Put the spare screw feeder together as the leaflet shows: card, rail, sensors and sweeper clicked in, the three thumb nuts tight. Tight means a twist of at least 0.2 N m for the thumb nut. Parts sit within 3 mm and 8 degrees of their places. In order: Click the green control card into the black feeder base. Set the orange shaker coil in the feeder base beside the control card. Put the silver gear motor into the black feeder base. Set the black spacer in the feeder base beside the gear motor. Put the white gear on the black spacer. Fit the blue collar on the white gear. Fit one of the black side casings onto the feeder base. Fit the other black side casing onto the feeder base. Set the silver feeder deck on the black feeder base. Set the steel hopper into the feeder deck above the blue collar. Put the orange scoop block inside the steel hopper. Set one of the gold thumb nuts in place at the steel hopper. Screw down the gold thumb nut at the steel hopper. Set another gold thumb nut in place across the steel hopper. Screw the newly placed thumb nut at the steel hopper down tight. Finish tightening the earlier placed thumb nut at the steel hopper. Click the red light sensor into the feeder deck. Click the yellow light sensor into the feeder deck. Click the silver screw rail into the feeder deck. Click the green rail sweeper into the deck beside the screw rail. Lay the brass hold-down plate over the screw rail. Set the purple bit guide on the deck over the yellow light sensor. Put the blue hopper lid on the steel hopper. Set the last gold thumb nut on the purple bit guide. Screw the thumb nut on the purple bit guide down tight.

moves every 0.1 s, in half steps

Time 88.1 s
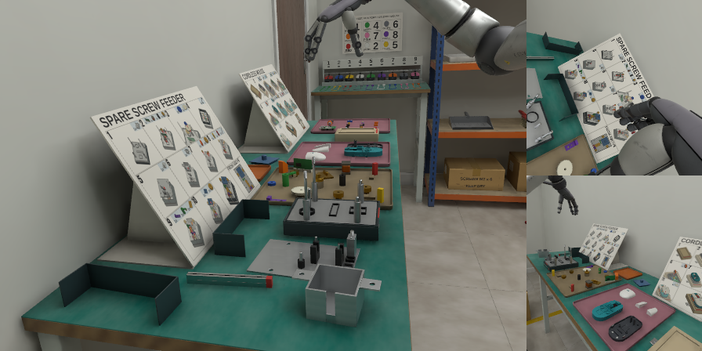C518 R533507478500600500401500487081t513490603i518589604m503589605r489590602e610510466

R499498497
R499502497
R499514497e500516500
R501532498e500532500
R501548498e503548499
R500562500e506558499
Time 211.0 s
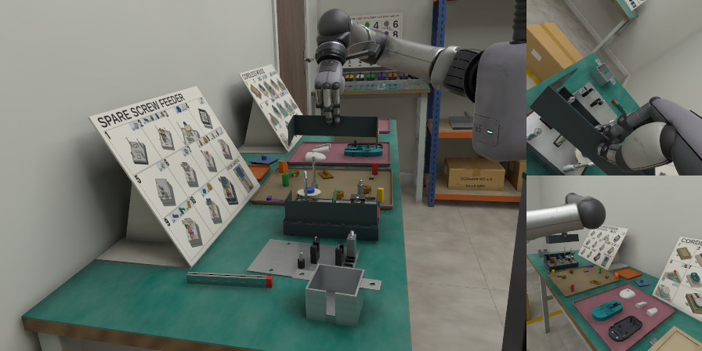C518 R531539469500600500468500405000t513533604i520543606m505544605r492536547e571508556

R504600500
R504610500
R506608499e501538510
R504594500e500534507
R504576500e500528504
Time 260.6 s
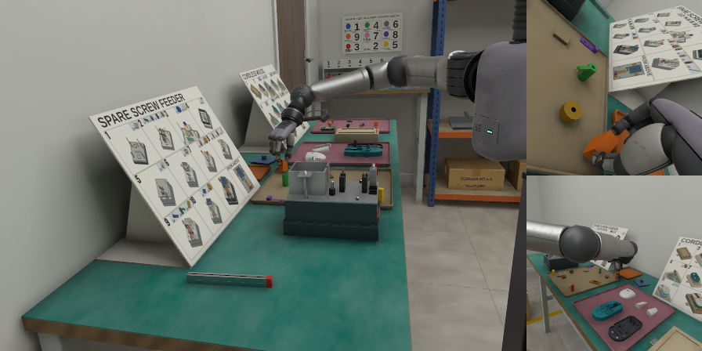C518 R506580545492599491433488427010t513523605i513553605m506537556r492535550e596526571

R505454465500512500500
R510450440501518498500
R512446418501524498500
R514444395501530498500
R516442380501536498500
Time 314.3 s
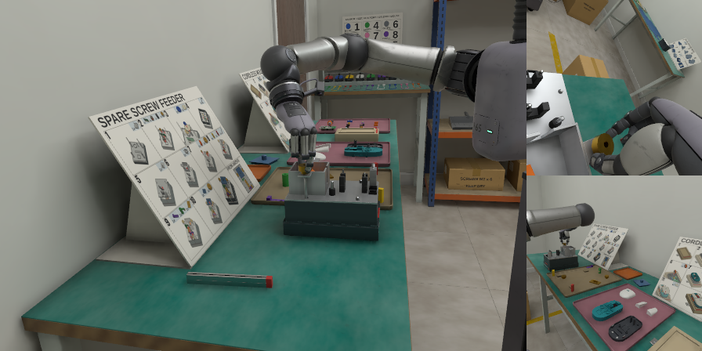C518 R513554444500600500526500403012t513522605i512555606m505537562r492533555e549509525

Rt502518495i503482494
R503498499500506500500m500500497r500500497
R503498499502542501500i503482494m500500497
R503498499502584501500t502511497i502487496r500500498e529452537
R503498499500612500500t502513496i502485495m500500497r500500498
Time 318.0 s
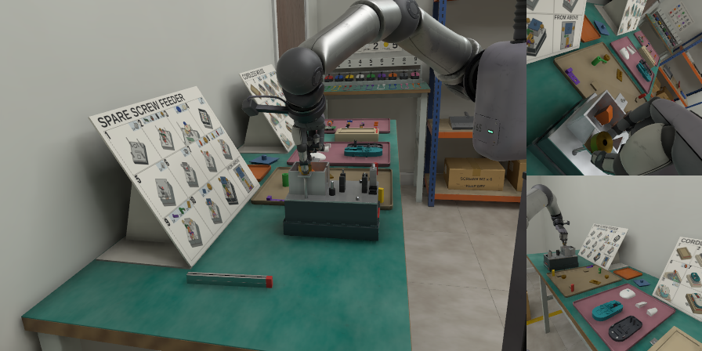C518 R514554444501600500526500597010t513523604i513554605m505538552r492535547e560492471

hold
Rt504514496i502487496r500501500
Rt501505499i500495499
Rt500499500i500501500r500499500
Rt500498500i500502500r500499500
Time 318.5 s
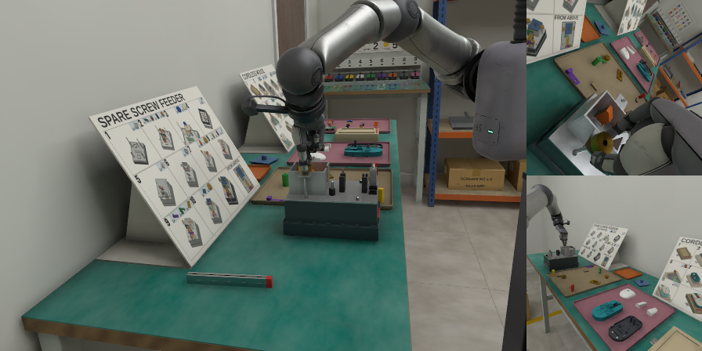C518 R514554444501600500526500597013t513522604i512555606m505538552r492536547e560492471

Rt500497500i500503500
Rt500496500i500504500
Rt500495500i500505500m500499504r500499503
Rt500498500m500500505r500499504
Ri500502500m500500505r500498505
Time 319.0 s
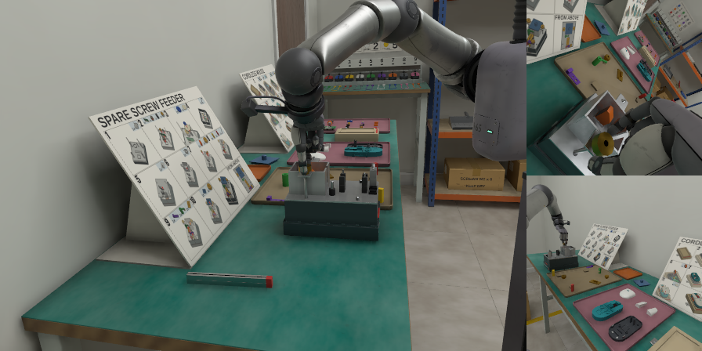C518 R514554444501600499526500597020t513517604i512561606m505537556r492534550e560492471

Rm500500505r500499505
Rm500500503r500500504
R498498499502494501500
R494496498501486503500m500500502
R494496498500450504500r500500501
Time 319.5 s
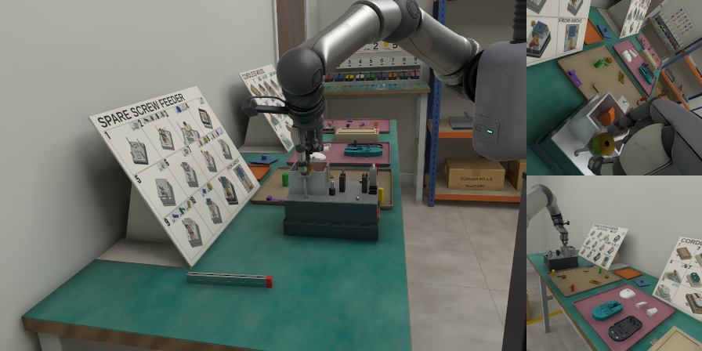C518 R513554444500600500521500598019t513518604i513562606m505537561r492534555e561492471

R496498500501410503500e521444530
R500498500499378502500m500500501e521428556
R503498499500364500500
R503496499500358500500e523428583
R504496498500356500500m500500501
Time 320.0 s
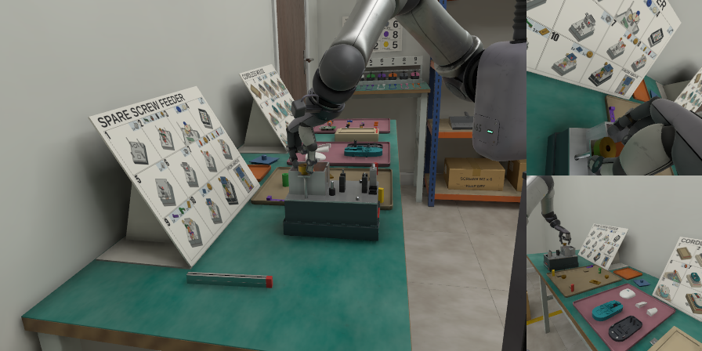C518 R512554445500600500441500581019t513518604i513562606m505537562r492534555e565479481

R504498498500356500500
R504498498500356500500
R506498499500356500500
R506498499498358499500e492500625
R506498499498360499500
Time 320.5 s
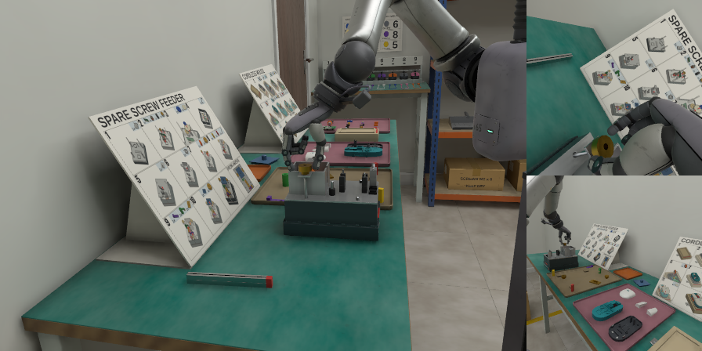C518 R513554444501600500400501493019t513518604i513562606m505537562r492534555e567472502

R503500499497364501500
R500500500499372502500e461574622
R497500501499378502500
R496498502499382502500
R496498502497382501500
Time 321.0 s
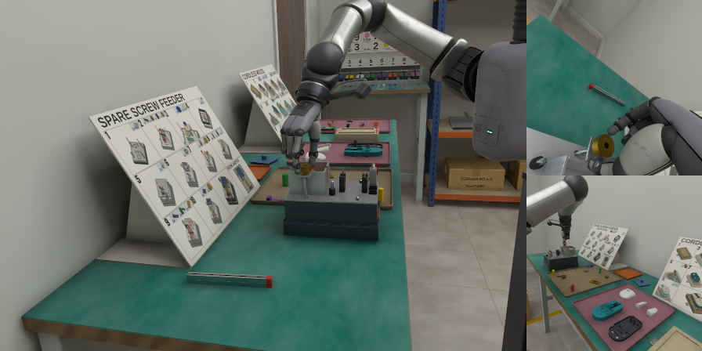C518 R513554444501600501442502419019t513518604i513562606m505537562r492534555e559486525

R497498501497380501500
R498500499497374501500
R501500498497368501500e453600470
R501500498497390501500
R504498498496426500500
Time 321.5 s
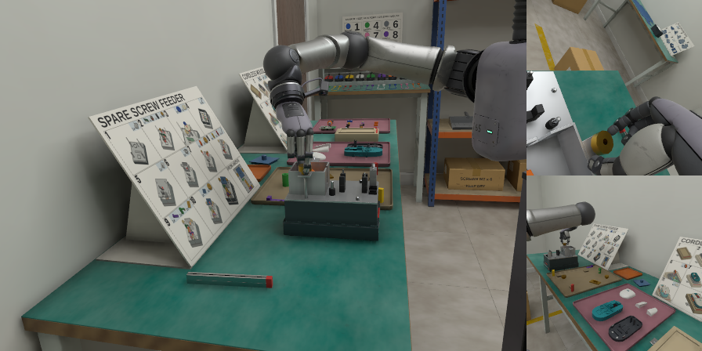C518 R513554444501600501514501401019t513518604i513562606m505537562r492534555e550508526

R503498499497462501500
hold
R503498499500494500500
hold
hold
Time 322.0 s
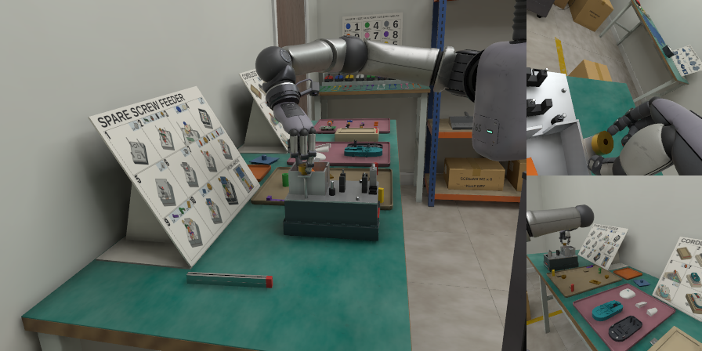C518 R513554445501600500531500405019t513518604i513562606m505537562r492534555e549510523

Rt500502500i500496500
Rt500505500i500494500
Ri500494500
Rt499504500i500493500
Rt499504500i500498499
Rt500504500
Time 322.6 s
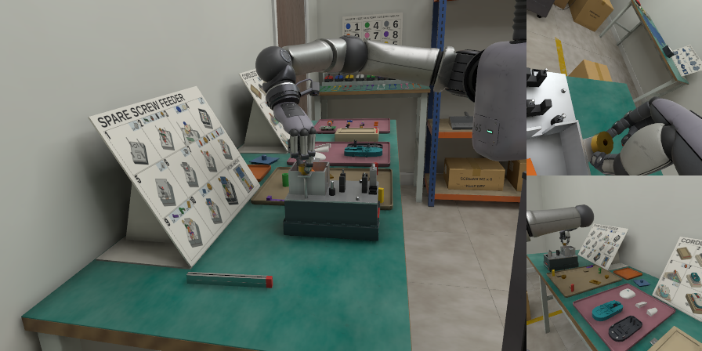C518 R513554444501600500531500405012t513522605i512556606m505537562r492534555e548510523

Rt500504499i501492498
Rt501510497i502485496m500500497r500500498
R502498497500502500500t501515495i503479494
R501500498502538501500t501516495r500500497
R500500500502582501500m500500497
R502498501502614501500i503483494r500500498e538432548
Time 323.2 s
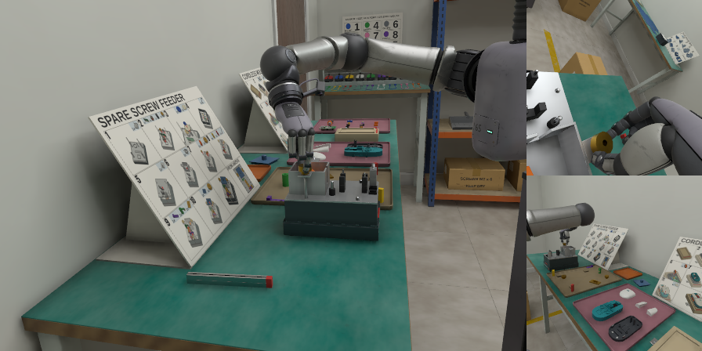C518 R513554444501600501514501401010t513523604i513554606m505537559r492534553e550507526

R503498499499624502500m500500497r500500498e548402528
R503500499497624501500
R503500499497618501500t503517495m500500498r500500498
R504500498497616501500
R501498498497616501500m500500498r500500498
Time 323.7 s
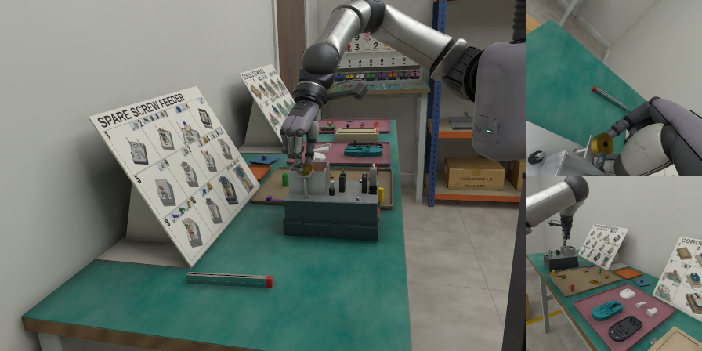C518 R513554444501600501436501423010t511523604i513553605m505537556r492534550e560484524

R501498498497620501500e570392367
R500498500499626502500t506517495m500500498r500501498
R500498500499636502500
R499498497501642503500e535482361
R500500496501648503500
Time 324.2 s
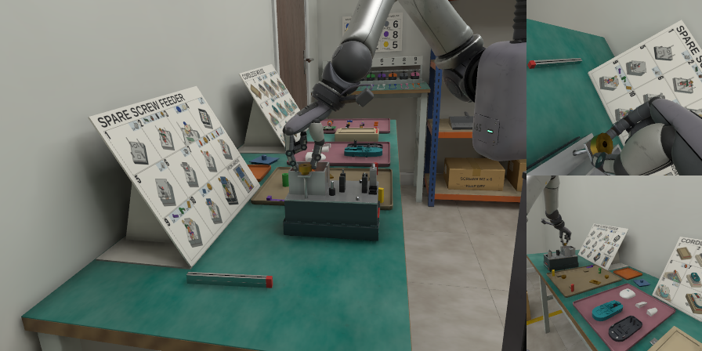C518 R513554445501600499400501501010t512522605i513552605m505537553r492535548e572468497

R500500496502648501500i502485495m500501499r499501499e502530381
R502500494502648501500e476552402
R502500494500648500500e449574430
R502500494500650500500e434590447
R500500496501650498500t508519494i502487495r500501500
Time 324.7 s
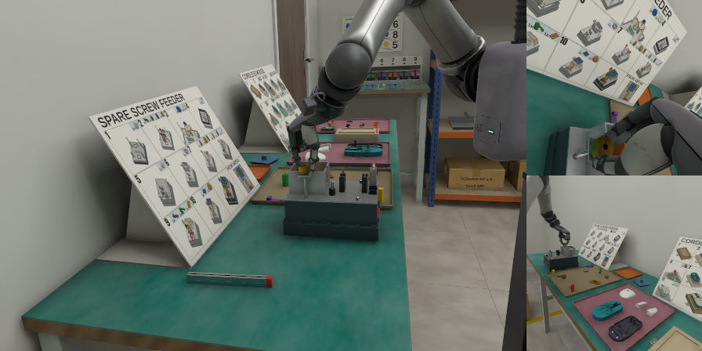C518 R513554445499600499450500587011t509522604i513552605m505538552r491536547e568478479

R500500496501650498500t509520493e445602449
R502500494501626498500t510519494
R500500496499584497500
R499500497499542497500i503483495
hold
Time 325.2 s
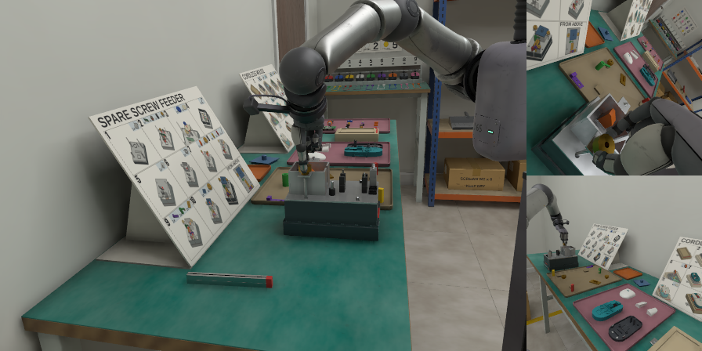C518 R513554444498600500524500597010t512524604i513554606m505538552r491537547e560492472

hold
hold
R498500499500500500500
hold
hold
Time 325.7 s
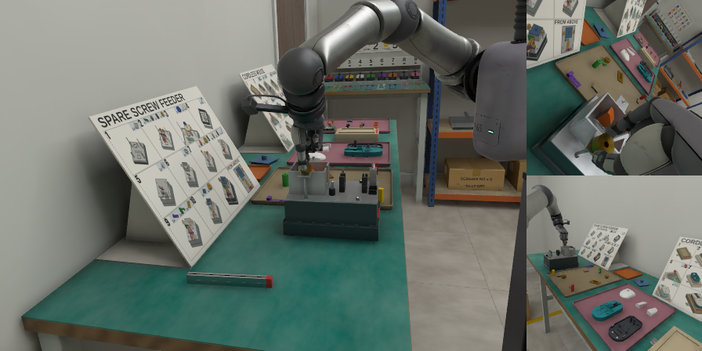C518 R513554444498600501526500597010t512524604i513554606m505538552r491537547e560493471

hold
Rt506514496i502484495
Rt503507499i501493498
Rt500499500i500501500
Rt500498500i500502500
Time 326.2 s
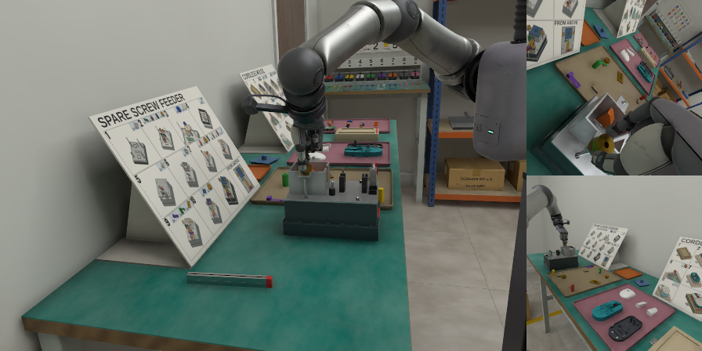C518 R513554445497600501526500597011t512523604i512555606m505538552r491537547e560493471

Rt500497500i500503500
Rt500496500i500503500
Rt500495500i500506499m500499503r500499503
Rt500497500i500504499m500500505r500499504
Rm500500505r500499504
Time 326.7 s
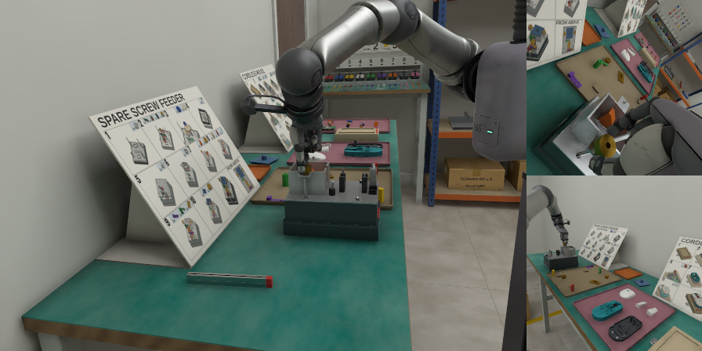C518 R513554444498600501526500597019t512518604i512561605m505537555r491536549e560493471

Rm500500505r500499504
Rm500499504r500499504
R502500501499496497500i500499500m500499504r501499504
R502500501498490496500
R500500500498458496500
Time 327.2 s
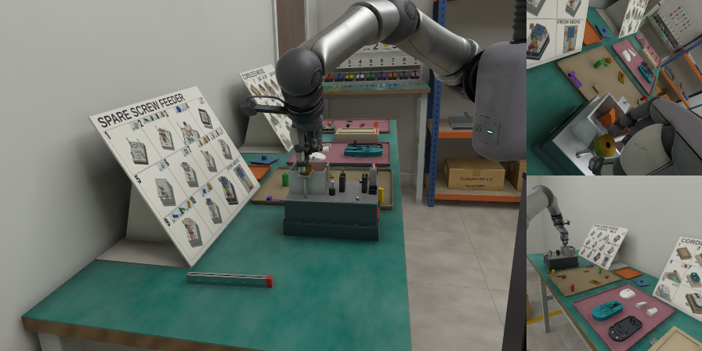C518 R513554444499600500525500597019t512518604i512562605m505537561r492534555e560493472

R501500498499418497500
R503500499501384498500e530428538
R503498499500366500500
R503496499500358500500
R503496499500356500500e526432583
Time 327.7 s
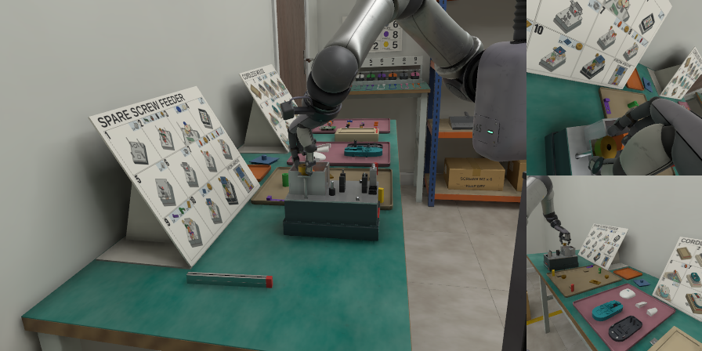C518 R512555445501600500453500588019t512518604i512561605m505536562r492534555e565480479

R506498499500356500500
R507498497500356500500e509460610
R506498499500358500500
R504498498500358500500
R504498498500358500500e482518630
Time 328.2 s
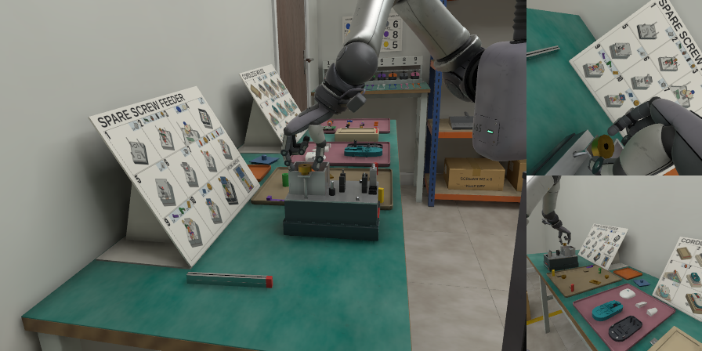C518 R513554445501600501400501507019t512518604i512561605m505536562r492534555e567472500

R504500498500360500500
R503500499497366501500e461570629
R500500500497374501500e452598621
R497498501497382501500
R496498502499384502500
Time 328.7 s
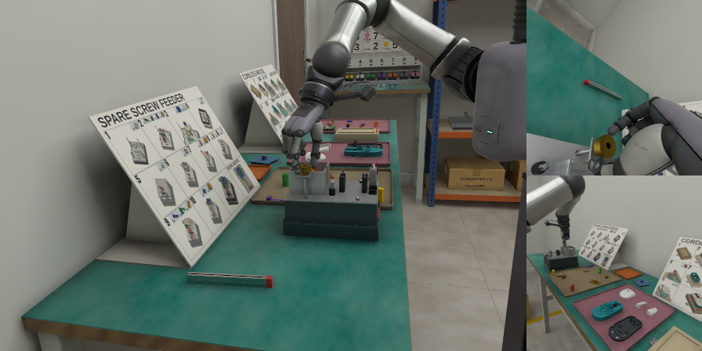C518 R514554444500600501429501430019t512518604i512561605m505536562r492534555e560486525

R496498502499384502500
R499500502497402501500e461600520
R500500500497432501500
R501500498497462501500
hold
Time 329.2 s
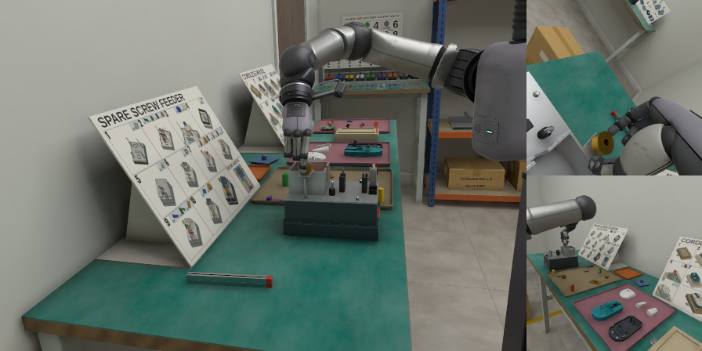C518 R513554445499600500488500401019t512518604i512561605m505537562r492534555e553503530

hold
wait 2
Rt500501500i500499500
Rt500504500i500496500
hold
Rt500504500i500496500
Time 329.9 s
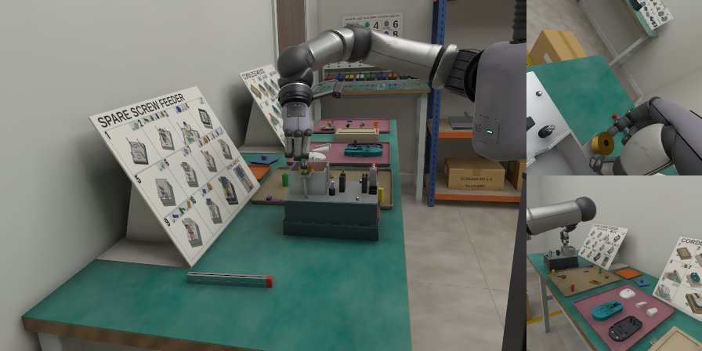C518 R513555444499600500491500400016t512520604i513559605m506537562r492534555e553504530

Rt500504500i500496500
Ri500496500
Rt500498500i500495500
R501498498t501503499i501496499
Rt501511497i502490497m500500498r500500498
Rt502517495i503485494m500500497
